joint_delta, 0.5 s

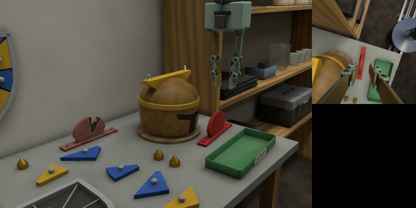R joints -39 41 117 1 22 -61, 554 425 184, -1 0 -100, -99 -16 1, 37. Torso joints 212. Camera 49 1241 420, 68 -67 -32, -71 -71 -3

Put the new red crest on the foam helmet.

R500552491503451496500
